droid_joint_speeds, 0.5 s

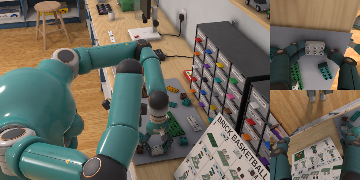R joints 124 63 -60 120 118 -101 6, 366 -102 277, 0 1 -100, 9 100 1, 126, tips 0 -75 146, 12 74 147, -12 74 147. L joints 100 57 -78 114 -95 81 -81, 443 110 35, 0 -1 -100, -94 -33 0, 41, tips 0 29 145, 12 -29 146, -12 -29 146. Torso joints 404. Base. Camera 446 -827 955, -8 82 -57, 100 9 -1

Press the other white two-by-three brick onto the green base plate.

[0.00, 0.00, 0.00, 0.00, 0.00, 0.00, 0.00, 0.00, 0.000, 0.000, 0.000, 0.000, 0.000, 0.000, 0.000, 0.000, 0.000, -0.02, 0.39, 0.08, -0.06, 0.16, 0.01, -0.35, 0.79, 0.000, -0.003, 0.000, 0.000, 0.003, -0.001, 0.000, 0.003, -0.001, 0.001, 0.000, 0.000, 0.000]
